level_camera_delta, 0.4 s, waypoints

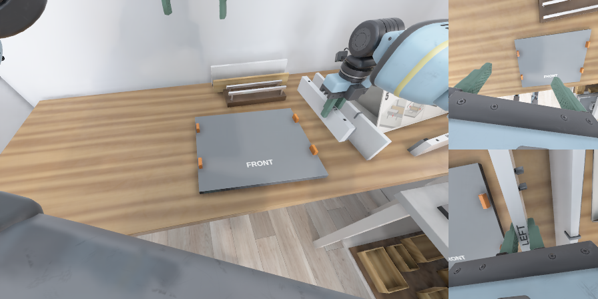R 328 361 422, 0 100 0, 98 0 21, 18. L -62 108 448, 0 100 0, 98 0 -22, 110. Base. Head 13 53. Camera 440, 0 79 61, 100 0 0

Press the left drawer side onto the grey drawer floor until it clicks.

R361486458501503500482 L500500500
